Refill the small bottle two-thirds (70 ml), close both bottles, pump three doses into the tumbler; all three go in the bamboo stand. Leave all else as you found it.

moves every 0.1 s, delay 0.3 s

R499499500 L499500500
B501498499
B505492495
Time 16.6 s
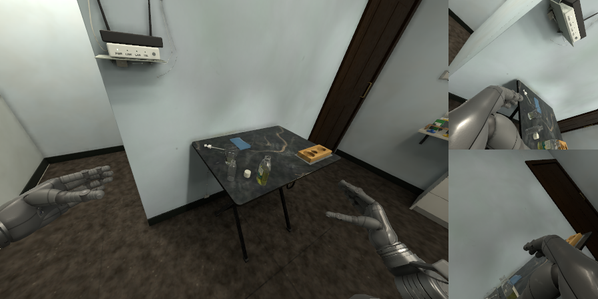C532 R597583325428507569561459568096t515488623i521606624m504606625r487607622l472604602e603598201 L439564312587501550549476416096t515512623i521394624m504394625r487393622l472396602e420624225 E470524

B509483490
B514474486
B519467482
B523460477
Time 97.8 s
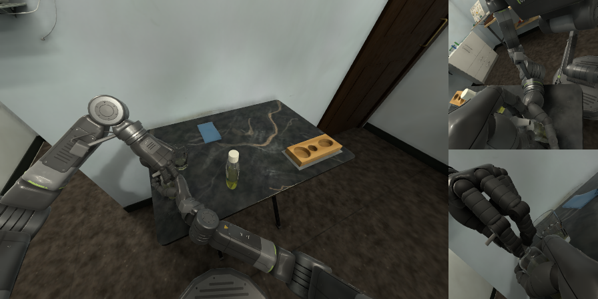C546 R446611318402512517516490598000t516545621i521551626m504548623r487547621l473551608e559627258 L458597315501600500414501551015t516471624i524443625m506440625r490459557l478459551e394579278 E497537

L500499500501555500500e523452521
L500499500500555500500e525449518
L500499500500555501500e525450514
L501499500501555501500e525452510
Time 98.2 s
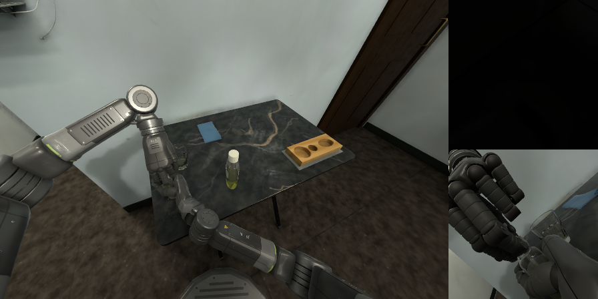C546 R446611318402512517516490598000t516545621i521551626m504548623r487547621l473551608e559627258 L457597315500600500472500596015t516471624i524442625m505440625r490458556l478458551e400560288 E497537

L501499500501552500500t500477492r500499500e523454505
L501498500500544500500t499484495i498508497m501509496e520458501
L501499500500532500500e514470499
L501499500500518500500t499484495
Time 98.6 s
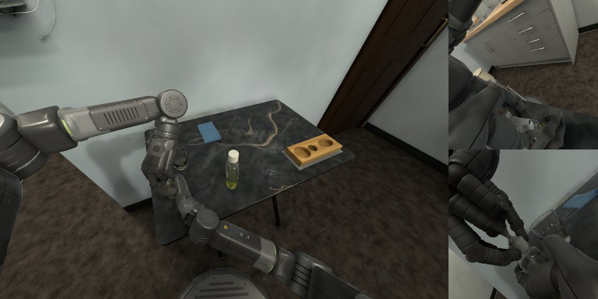C546 R445611318402512517516490598000t516545621i521551626m504548623r487547621l473551608e559627258 L457597315500600500544500590015t516471624i524442625m505440625r490458556l478458551e409541294 E497537

hold
hold
L501499499500497500500t500485496i499507498m499509496
L501498499500493500500t500493498i499503499m499504498
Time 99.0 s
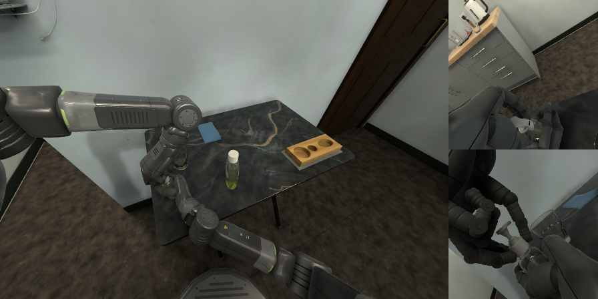C546 R445611318402512517516489598000t515545621i521551626m504548623r487547621l473551608e559627258 L457597316500600500580500561016t515472624i524442625m507439625r490457556l478458551e415529294 E497537

Rt507525487i498479490 L501499499500485500500t500501500i500499500m500499500e500500500
L501499499500475500500
L501499499500462500500t501502500i500498500m501499500
L501499498500452500500t501502500i500498500m500499500e486506495
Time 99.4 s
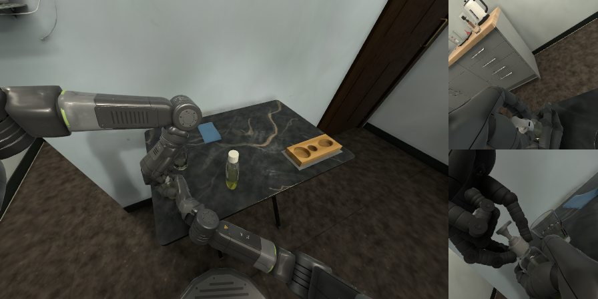C546 R445611318402512517516490598000t515545621i521551626m504548623r487547621l473551608e559627258 L457597316500600500578500563016t514472624i524442625m506439625r490457556l478458551e415530294 E497537

L501499498500447500500t501504500i500496500m500497500
L501498498500446500500t500502500e477502488
L501499498500446500500
L501499499500446500500t500499500e469499479
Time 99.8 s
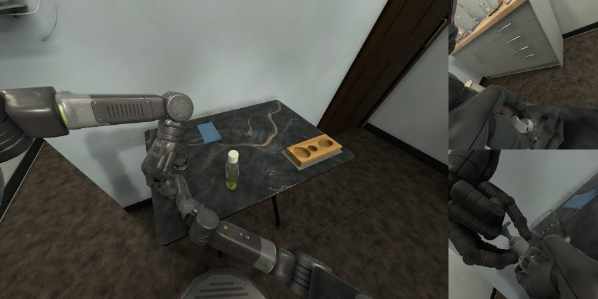C546 R445611318402512517516489598000t515545621i520551626m504548623r487547621l473551608e559627258 L457597315500600500541500591021t515474624i524439625m507436626r490457556l478458551e412531293 E497537

L501499498500446499500
L501498499501446499500e465498471
L502499498500446500500
L502499499500446500500
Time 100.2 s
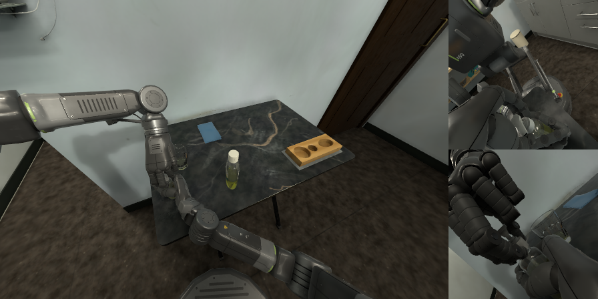C546 R445611318402512517516489598000t515545621i520551626m504548623r487547621l473551608e559627258 L457597315500600500469500595026t514476624i524436625m507434626r490457556l478458551e402532287 E497537

L502499499500446500500
L502499499501446500500t500499500
L502499499501448500500
L502498499501450499500t501498500
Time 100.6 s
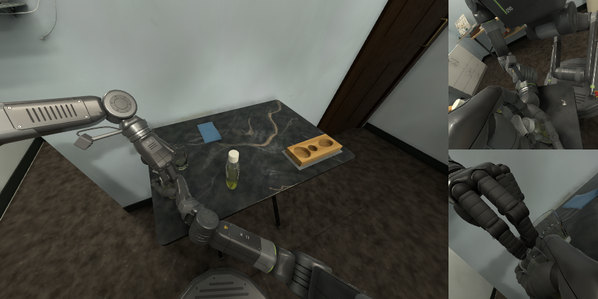C546 R446611318402512517516489598000t515545621i520551626m504548623r487547621l473551608e559627258 L458597315499600500413500550026t514476624i524436625m507434626r490457556l478458551e388532276 E497537

L502498500500456499500e493480477
L502498500500464499500
L502498500500469500500
L502499500500470500500e507479495
